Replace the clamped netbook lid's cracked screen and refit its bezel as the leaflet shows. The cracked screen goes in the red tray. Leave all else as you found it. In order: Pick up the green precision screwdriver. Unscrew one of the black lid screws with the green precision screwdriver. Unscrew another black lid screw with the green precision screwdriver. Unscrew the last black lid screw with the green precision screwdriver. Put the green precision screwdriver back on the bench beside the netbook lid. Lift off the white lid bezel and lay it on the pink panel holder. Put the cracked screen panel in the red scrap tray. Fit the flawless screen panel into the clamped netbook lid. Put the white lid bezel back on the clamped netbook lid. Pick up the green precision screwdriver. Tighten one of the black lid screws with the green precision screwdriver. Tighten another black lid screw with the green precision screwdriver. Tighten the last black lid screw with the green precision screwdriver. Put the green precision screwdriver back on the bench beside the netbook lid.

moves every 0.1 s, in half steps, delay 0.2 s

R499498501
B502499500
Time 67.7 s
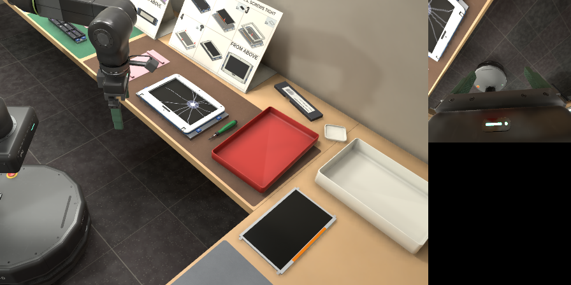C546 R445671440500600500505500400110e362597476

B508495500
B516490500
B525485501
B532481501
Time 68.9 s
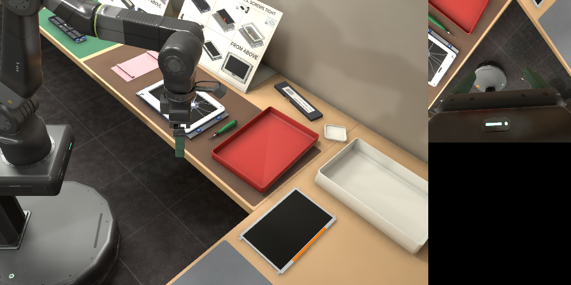C546 R491671416500600500505500400110e408597452

B555467501
R496498501 B552469501
B548471501
B543474501
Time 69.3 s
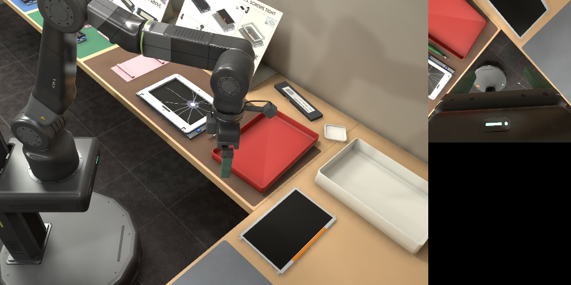C546 R514671404500600500505500400110e427597441

B537477500
B530481500
B523486500
B515491500
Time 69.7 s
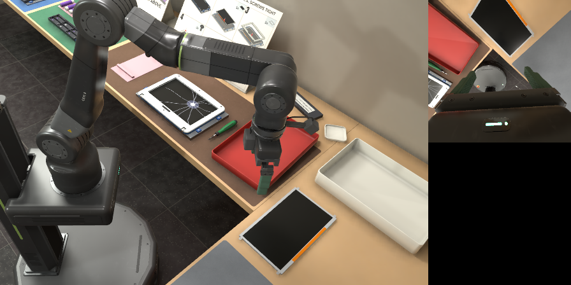C546 R534671393500600500506500400110e450597429

B507496500
hold
hold
hold
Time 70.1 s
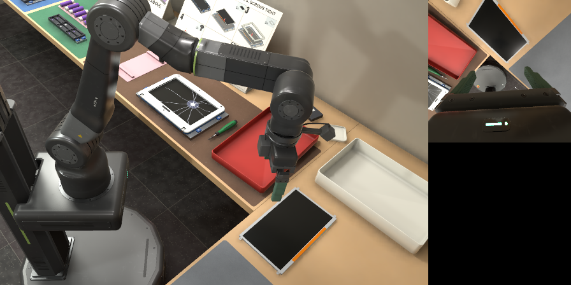C546 R538671391500600500506500400110e454597427

hold
R494502511500498500500
R487504526500494500500
R479508548500490503500
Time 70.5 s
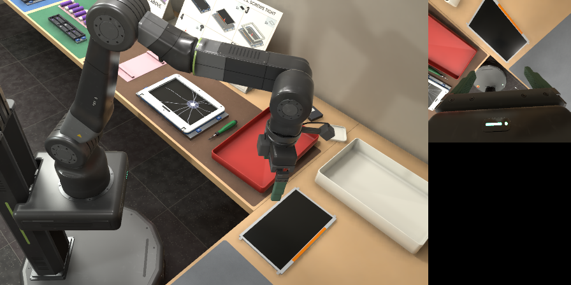C546 R538671392500600500506500400110e454596427

R471514566498488504500
R464518584498484504500
R458520595500480506500
R456522599500478506500
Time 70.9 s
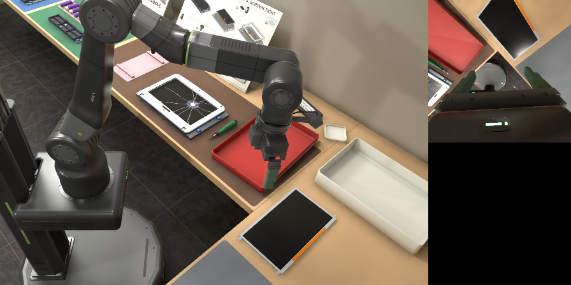C546 R532674406497600499516500401110e448594432

R456522599498480507500
R455522601498480507500
R458524601500480506500
R456522599500480506500
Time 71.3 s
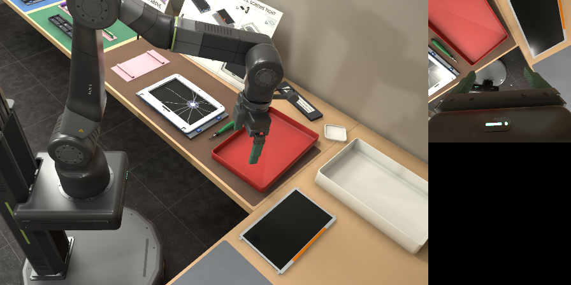C546 R523680428492600497532499405110e440591439

R456522599500478506500
R458522598500478506500
R458524598498480507500
R458524598497480506500
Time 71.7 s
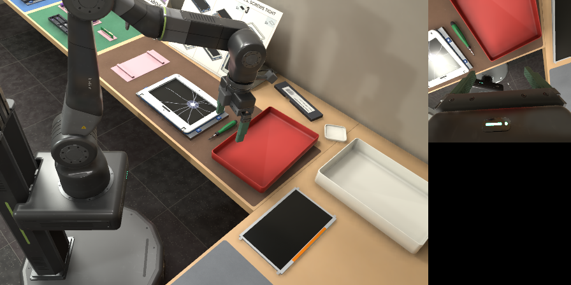C546 R513685450489599494547500412110e436590444

R459524599498480504500
R458522598498480504500
R459522596497480506500
R464520587497482506500
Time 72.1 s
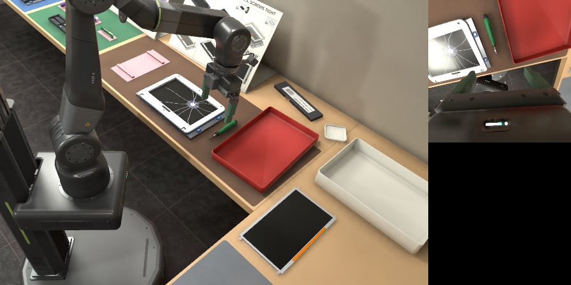C546 R504690472487599489560499420110e434591451

R471518571498486504500
R480512549500490503500
R486506529501494501500
R493502513
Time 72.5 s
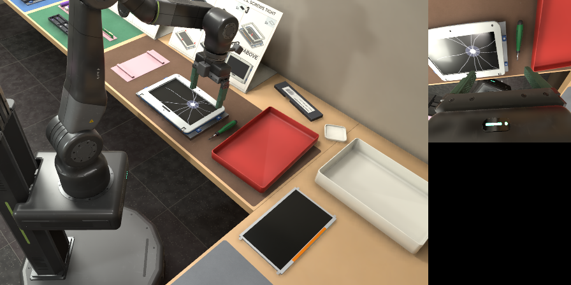C546 R498694488485598485569499428110e436592458

hold
hold
hold
hold
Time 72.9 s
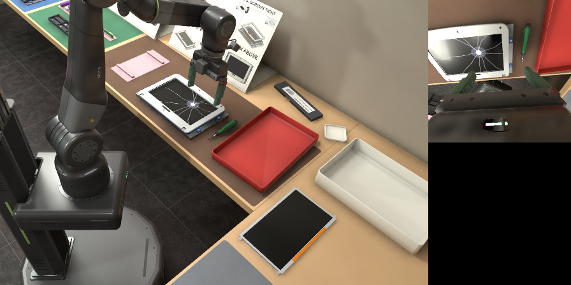C546 R497695490485598485570500428110e436592459

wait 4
R499498499
hold
hold
hold
R507506496501500499460
R517514492503500497460
R530526488506500495460
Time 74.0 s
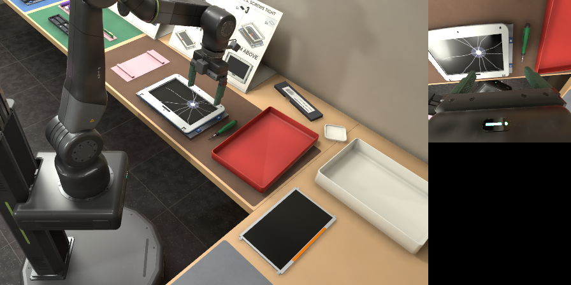C546 R498695490486598486570500428110e436592459

R544536486509500492500
R559548480512500489500
R566554479512500486500
R561550481512502486460
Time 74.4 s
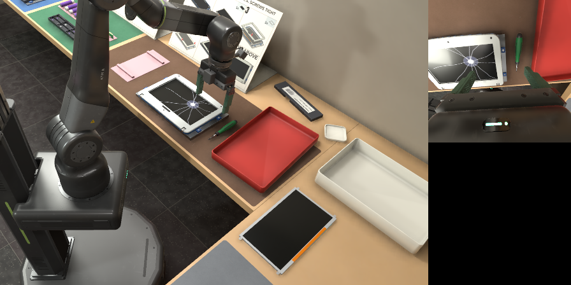C546 R507703487491599492570501428109e442594460

R551542484509500489460
R536528488506500492463
R520516492506500495500
R507506496503500497500
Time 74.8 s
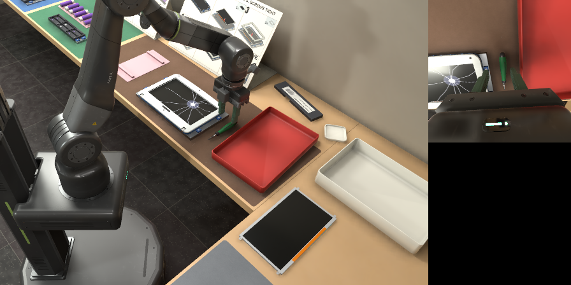C546 R518712484498600498569500428038e449597461

hold
hold
hold
hold
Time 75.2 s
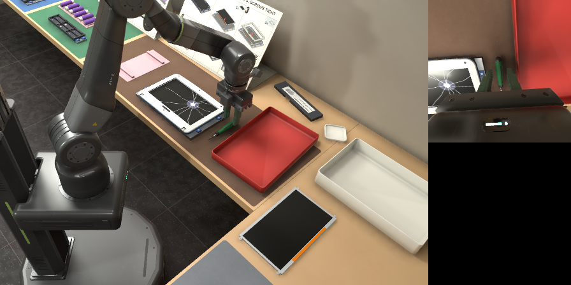C546 R520714483499600500569500428032e451598461

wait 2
R499504499
R499510499
R497518500
R497522500
R497522500
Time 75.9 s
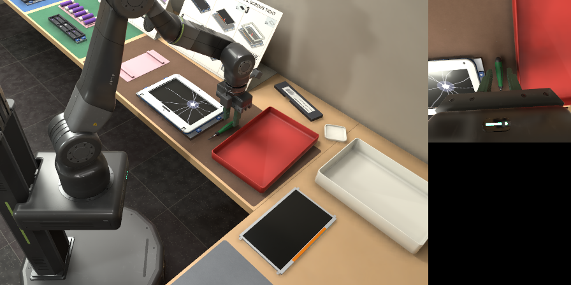C546 R520716483499600500569500428032e453599462

R499520499
R500514500
R499508499
hold
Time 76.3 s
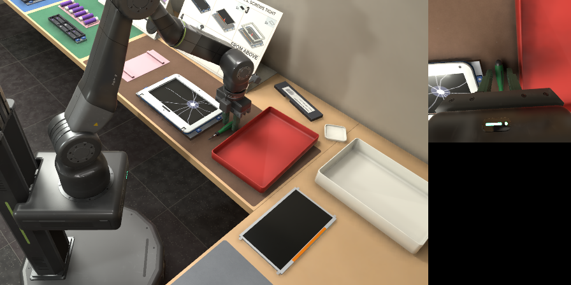C546 R520721483499600500569500428032e455600463

R499500499
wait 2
R499498499501500499497
R499498499501500499496
hold
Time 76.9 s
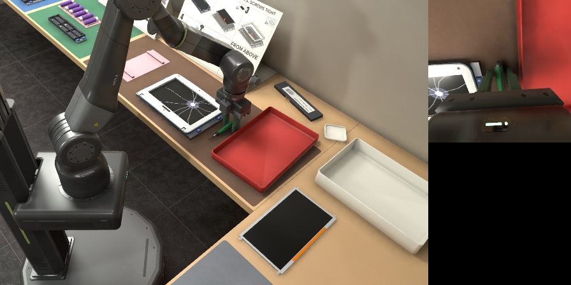C546 R520722483499600500569500428032e455600463

hold
R499498499500500500497
hold
R497500500500500500497
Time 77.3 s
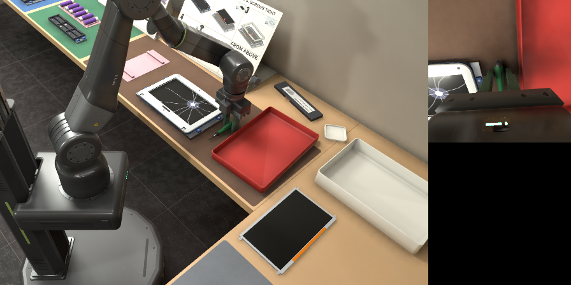C546 R520722483500600500569500428028e455600463

hold
R499498499500500500497
hold
R499498499500500500497
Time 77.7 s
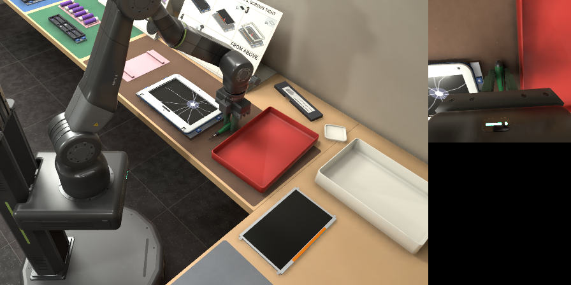C546 R520722484500600500569500428019e455600463

hold
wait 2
R500482497
R503466494501504499496
R507450490503514494509
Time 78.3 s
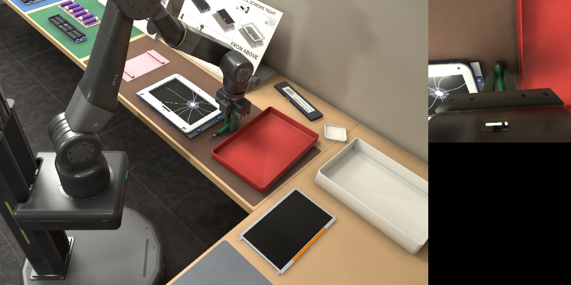C546 R520721483499600500569500428017e454600463

R512442489507528490500
R513454488512546483500
R515472486512562475500
R516480485512572469500
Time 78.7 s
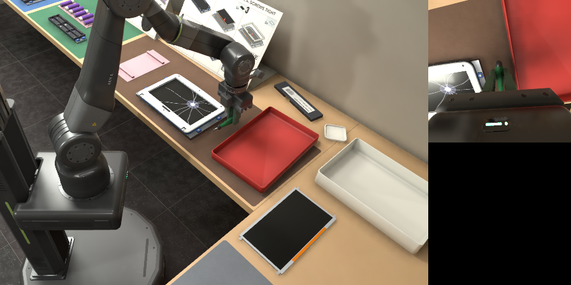C546 R522710482506600504557500417017e447596457

R516482485509574466500
R515484483502570468500
R513484482498566469500
R512484481497566470500
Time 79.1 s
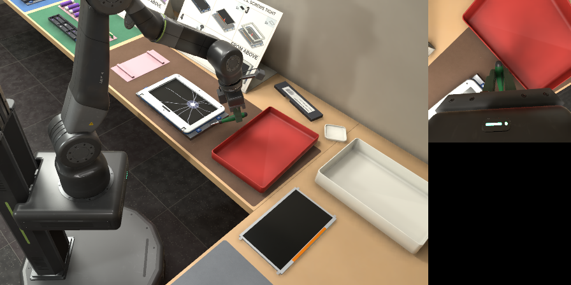C546 R526707479528596503512500401017e441593455

R509484478494566470500
R508486476489564471500
R505488479487562474500
R499498487486552480500
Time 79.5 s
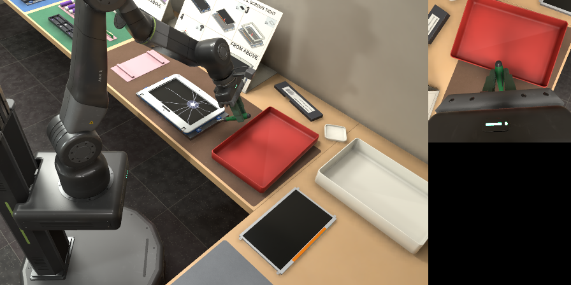C546 R529703474546586477456499410017e440593458

R493510498490532487500
R490516504495516494500
R489514505
R493510504
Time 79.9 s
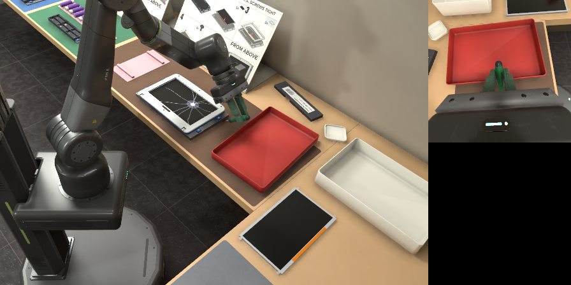C546 R529703472546577456431500428017e444596464

hold
hold
hold
R494498503
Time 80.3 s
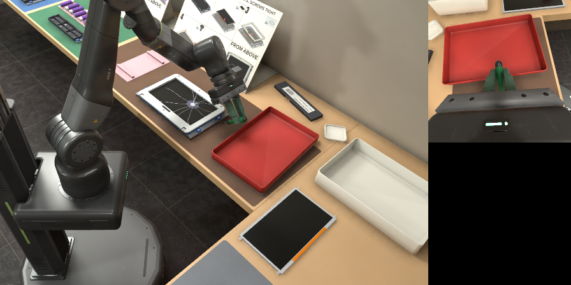C546 R527706473545576454429499429017e445597466

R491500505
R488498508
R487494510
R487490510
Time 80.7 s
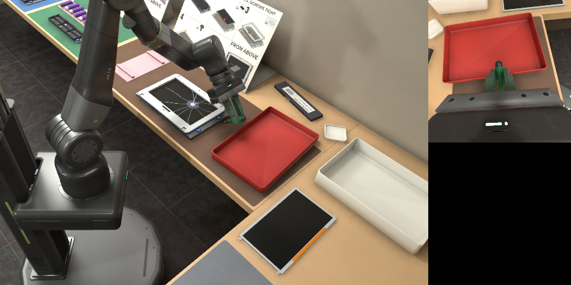C546 R526706475545577454429500429017e445597467

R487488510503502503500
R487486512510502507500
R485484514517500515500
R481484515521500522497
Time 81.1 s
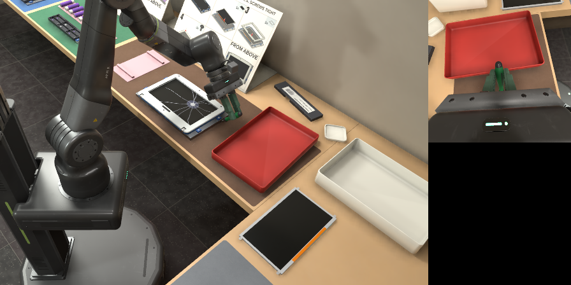C546 R523703477543579456429500430017e442596466

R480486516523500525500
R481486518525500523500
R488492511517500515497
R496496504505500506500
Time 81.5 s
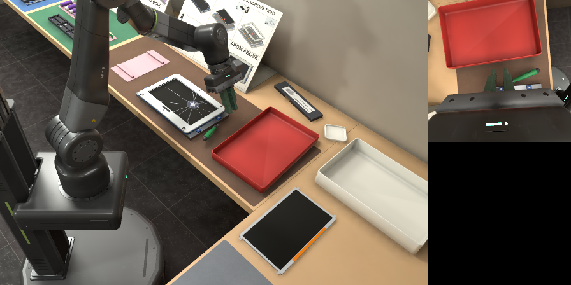C546 R519700481528591471429500430014e438593461

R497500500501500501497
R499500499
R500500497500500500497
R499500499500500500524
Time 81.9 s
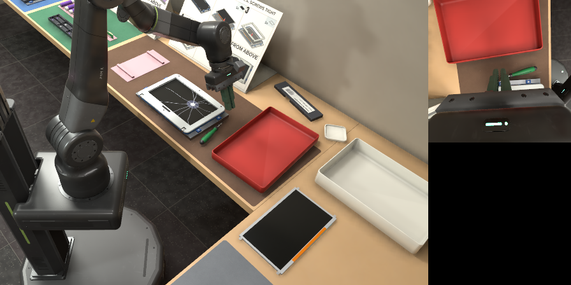C546 R519700482526593474429500430005e438593460

R494500497501506501500
R490500493503516503500
R483504485507530504500
R477508478511546506500
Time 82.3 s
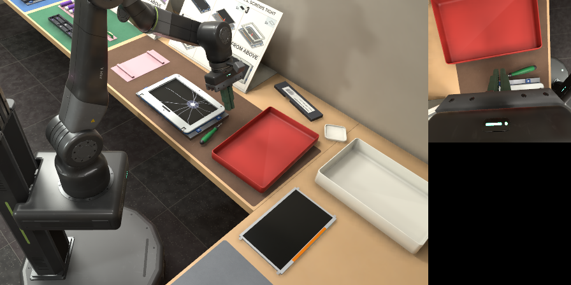C546 R518700481524593474426500432014e438593460

R468512472515562508500
R463514469520572509500
R461514468522578506500
R463514469521580502500
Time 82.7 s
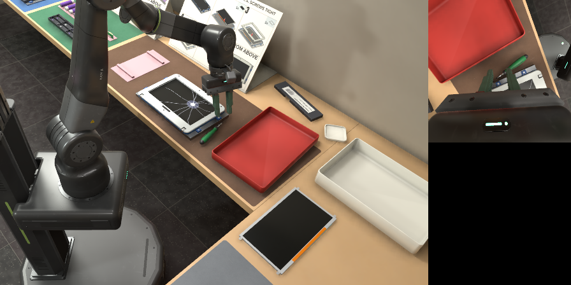C546 R511703476507597478404501473029e439593457

R464516471521578499500
R467522474520574498500
R474526478516560496500
R481528482511546495500
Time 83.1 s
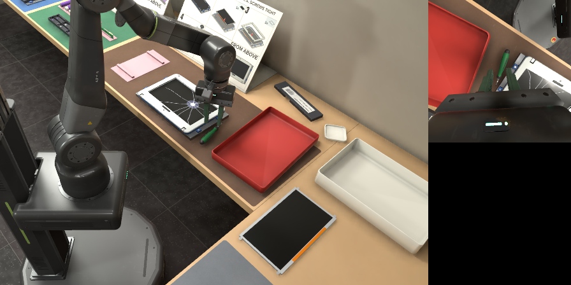C546 R503707470498600493406500533029e436591452

R488526490507528496500
R495522494503512497500
R499514499501504499500
hold
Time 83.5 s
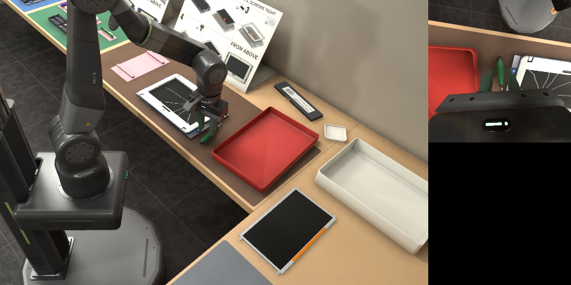C546 R501713467500600500416500555029e436591450

R499500499500500500500
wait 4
R499504501
R499510501
R499518501
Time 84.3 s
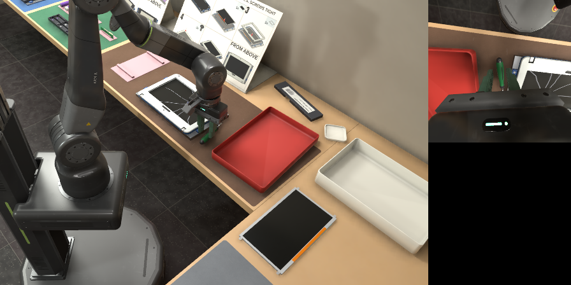C546 R501714467500600500416500555029e437591451

R499522501
R499524501
R497522500
R500516500
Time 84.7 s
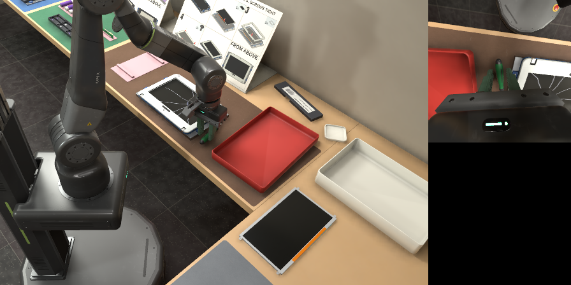C546 R501719468500600500416500555029e440592453

R500508500
R499502499
hold
hold
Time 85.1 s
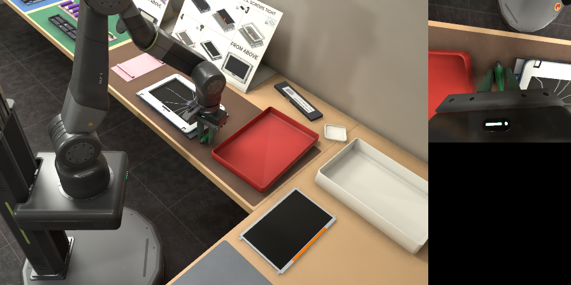C546 R501722468500600500416500555029e442593454

hold
R500500500500500500497
R500500500500500500496
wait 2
R499498499500500500497
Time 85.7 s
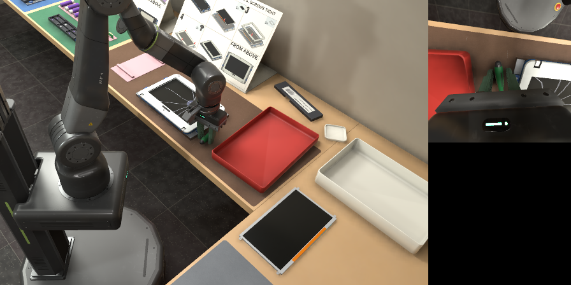C546 R501722468500600500416500555027e442593454

hold
R499500499500500500497
hold
R499500499500500500497
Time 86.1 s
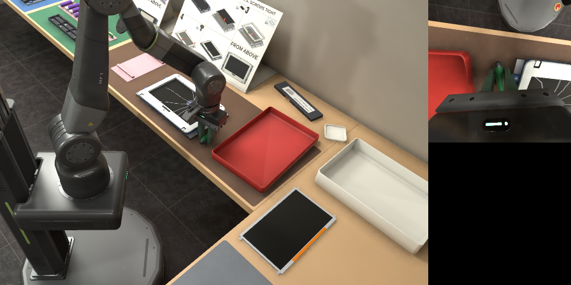C546 R501722468500600500416500555019e442593454

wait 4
R500498500500500500496
R500498500500500500509
hold
hold
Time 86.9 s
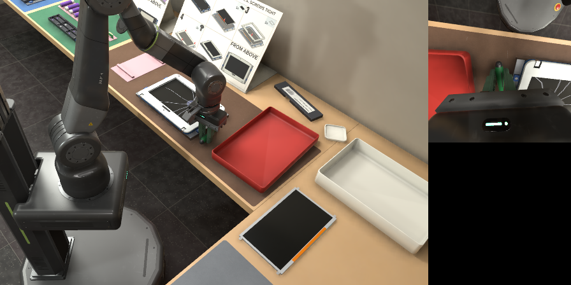C546 R501722468500600500416500555017e442593454

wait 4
R500484497
R503468494500498500500
R510452493497488503500
R517446495491476505500
R526456498480460508500
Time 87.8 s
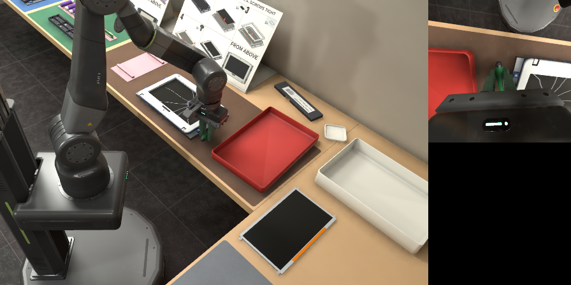C546 R502715467499600499414500551017e439592452

R537468501473446509500
R542478504467438509500
R544482503465434503500
R545484504465432498500
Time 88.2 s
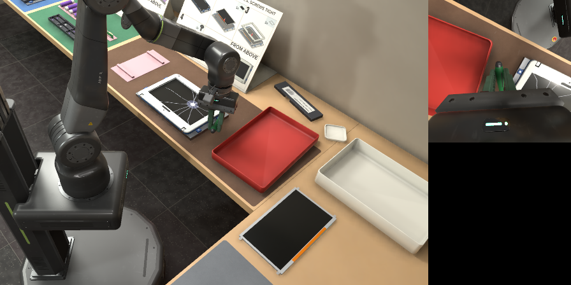C546 R510708467497598479401500515017e443594456

R549482506465432495500
R551482507466432491500
R549482508468434486500
R544486511474442484500
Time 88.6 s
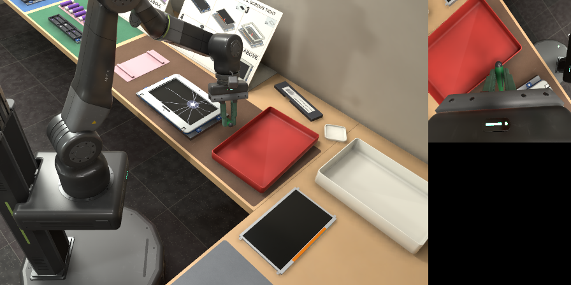C546 R519704468514590458405500469017e445596461

R534494512481450485500
R515506513489466488500
R500516514496484493500
R493516510497494497500
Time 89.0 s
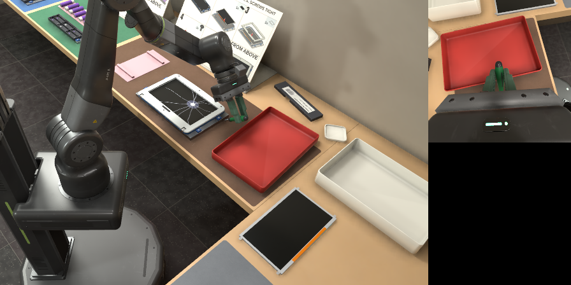C546 R528703471543578454427500432017e445596464

R493510504
R496506501
hold
hold
